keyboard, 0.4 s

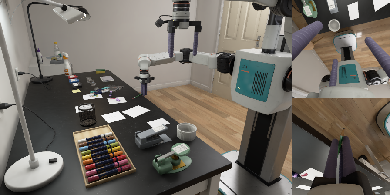R -15 491 1332, 0 100 0, 90 0 44, 14. L 134 115 809, 0 100 0, -44 0 90, 116. Camera 488, 0 36 93, 100 0 0

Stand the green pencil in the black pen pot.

R> a1 r18 i1 q2 j1 x6
